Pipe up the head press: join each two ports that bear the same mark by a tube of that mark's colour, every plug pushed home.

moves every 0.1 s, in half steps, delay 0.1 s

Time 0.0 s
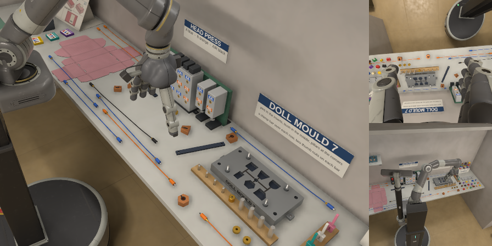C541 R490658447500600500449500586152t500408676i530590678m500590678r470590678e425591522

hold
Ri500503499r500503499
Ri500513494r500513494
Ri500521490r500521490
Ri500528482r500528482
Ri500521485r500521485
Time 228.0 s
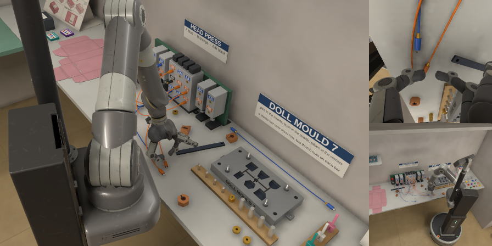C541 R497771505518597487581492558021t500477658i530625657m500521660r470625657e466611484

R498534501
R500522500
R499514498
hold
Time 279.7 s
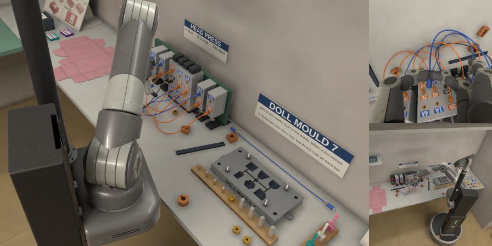C541 R477736580514596524456484588000t500487658i530596676m500507661r470596675e479613483

R589510562503470500500
R577514556503470500500
R559514544503478500500
R541508532503490500500
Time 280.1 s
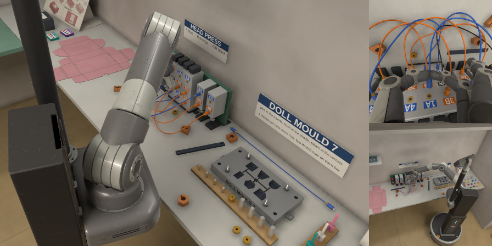C541 R494739592508596527439483577000t500487658i530595676m500507661r470595676e492625487

R524500520
R510498507t500520486i500497501m500469475r500498501
R503500500502500499500t500517489i500492503m500473480r500493503
Rt500514491i500491503m500477484r500493503
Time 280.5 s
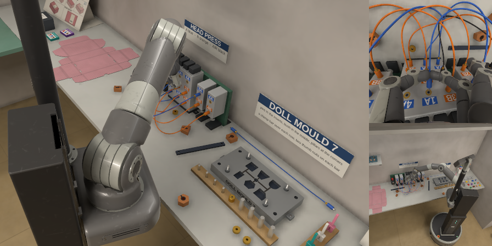C541 R497739595508596528438483576000t500487658i530593677m500507661r470593677e494627488

Rt500512493i500496502m500481488r500496502
Ri500516493r500518491
Ri500522489r500521489
Ri500521489r500521488
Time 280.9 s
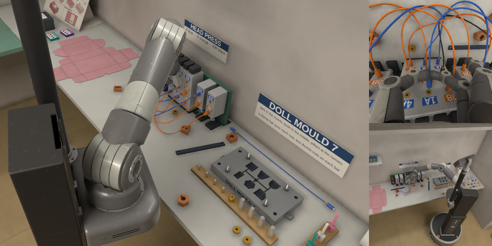C541 R497739595508596528438483576000t500487659i530600674m500507661r470602673e494627488

Ri500520487m500481487r500520486
Ri500517488r500517487
Ri500514489r500514489
Ri500509493
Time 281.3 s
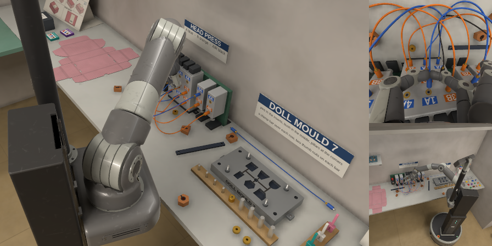C541 R497739595508596528438483576000t500487659i530621660m500507661r470623658e494627488

hold
hold
hold
R507500507
R515502511500502500500
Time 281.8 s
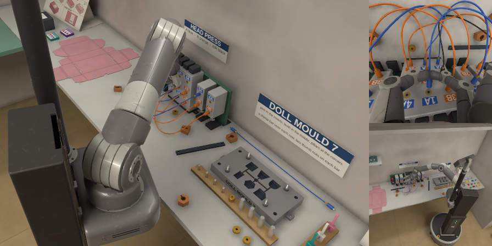C541 R497739595508596528438483576000t500487659i530626655m500507661r470626656e494628488

R515502511
R510500507
R506498505
R506498505
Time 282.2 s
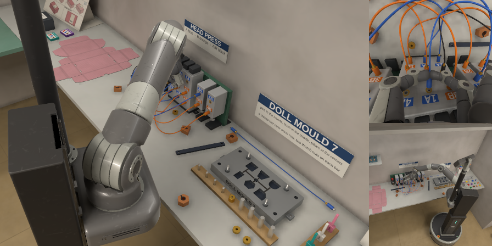C541 R500739597508596528438483577000t500487659i530626656m500507661r470626656e494631489

R505494504
R504490502
R503484500
R504484499
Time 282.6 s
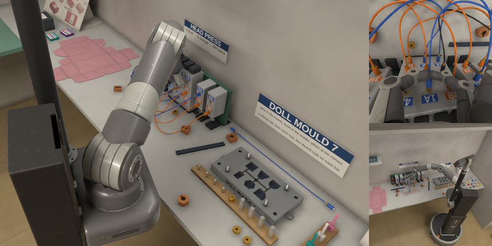C541 R500739597508596528438483577000t500487659i530626656m500507661r470626656e494630488

R506482501
R507482500
R507480500
R508480501
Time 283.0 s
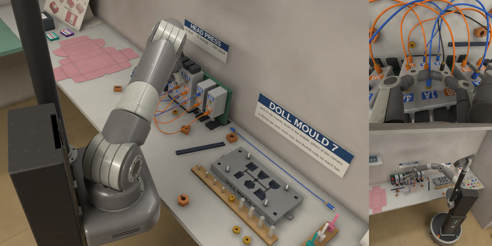C541 R500737597508596528438483577000t500487659i530626656m500507662r470626656e495628488

R511482505
R515486507
R516490508503500498500
R518490512
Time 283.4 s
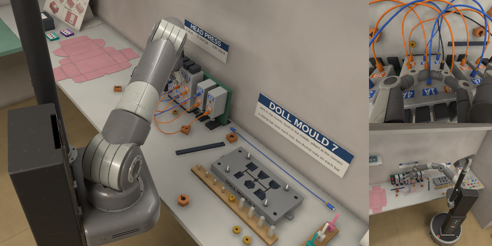C541 R500735597507596527439483577000t500486660i530626656m500508662r470626656e495628488

R522488514
R523488515
R524490513
R523490515
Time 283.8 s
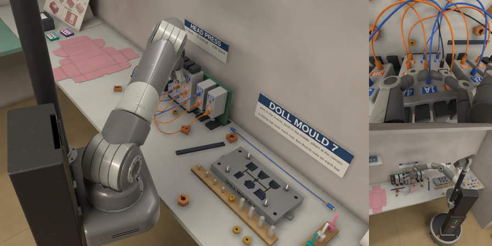C541 R501735598507596528439483577000t500486660i530626656m500508662r470626656e495629488

hold
hold
R512492506
R502494499
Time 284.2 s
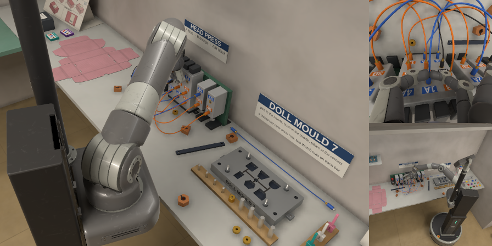C541 R501735598508596528439483577000t500486660i530626656m500508662r470626656e495629488

R498496497
R498496497
hold
R497496500
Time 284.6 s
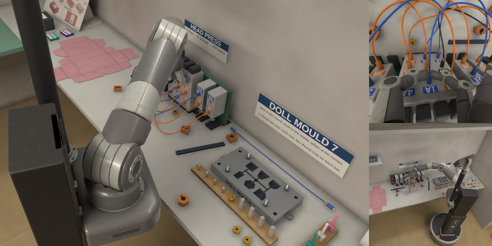C541 R501735597508595529439482577000t500486660i530626656m500508662r470626656e495628487

hold
hold
Rt500501498i500498501m500501497r500499501
Rt500492497m500513497
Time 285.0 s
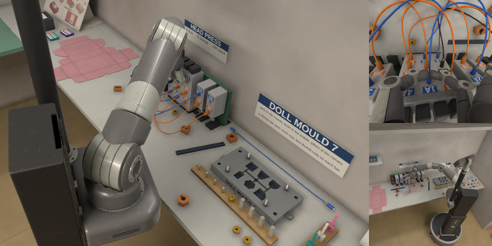C541 R501734598508595529438482577000t500486660i530626656m500508662r470626656e495628487

Rt500481498i500499501m500525496
R499498498t500471498m500532500
Rt500476507m500529515
Rt500472517m500521517
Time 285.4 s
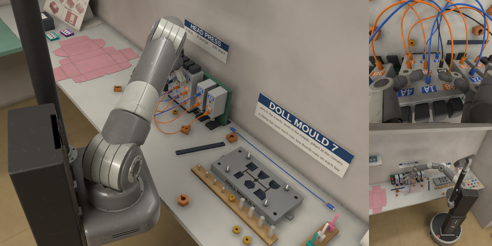C541 R501734597509595529438482577050t500464659i530625657m500537663r470625657e494627487

R502500499t500475517m500523515
Rt500473512m500528508
Rt500473505m500542503
Rt500479501m500547499
